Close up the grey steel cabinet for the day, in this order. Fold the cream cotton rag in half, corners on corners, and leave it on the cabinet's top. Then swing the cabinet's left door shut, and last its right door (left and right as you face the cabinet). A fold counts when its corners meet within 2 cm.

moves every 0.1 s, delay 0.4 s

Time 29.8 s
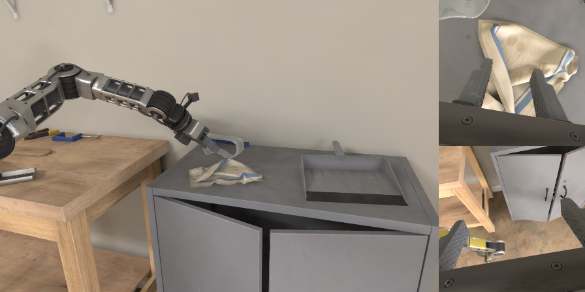C519 R421519318528556578595495470110e382548242 L494579483553571546566500425050e398532476

hold
hold
L501498500
hold
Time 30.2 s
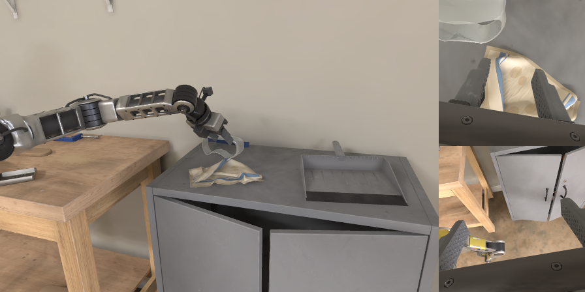C519 R421519318528556578595495470110e382548242 L502578492543572555579499438050e410557472

L501501502500500500489
L502511514500498500500
L503523527500496500486
L503530533500495500500
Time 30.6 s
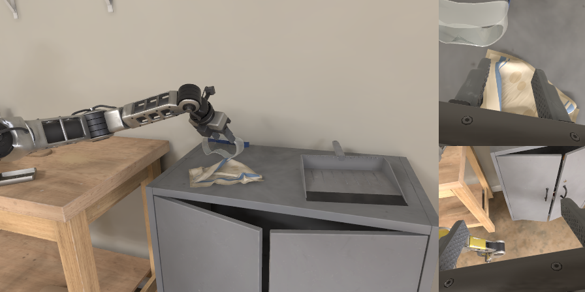C519 R421519318528556578595495470110e382548242 L502577492543571556579500439050e410557472

L503531531500495500500
L502532522500496500500
L501532512
L500525505
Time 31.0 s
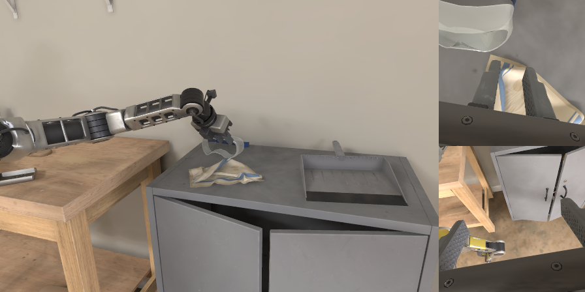C519 R421519318528556578595495470110e382548242 L504585502540571558582500443028e411560471

L500517501
L500509499
hold
hold
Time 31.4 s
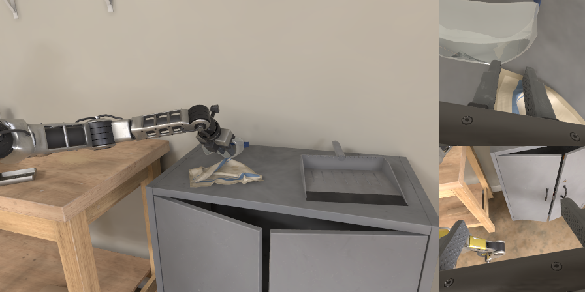C519 R421519318528556578595495470110e382548242 L504597509538571559584500446028e412564470

hold
L500502500500500500489
hold
hold
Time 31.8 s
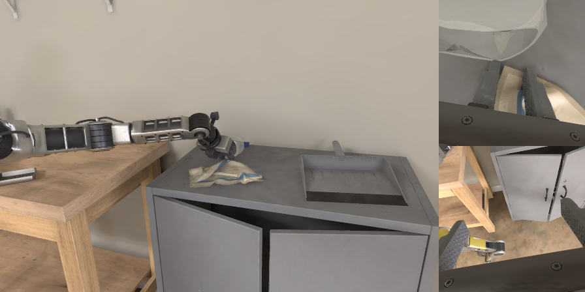C519 R421519318528556578595495470110e382548242 L504600509538570560584500446027e411565470

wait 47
L500502500499500501492
hold
L500502499500500501497
hold
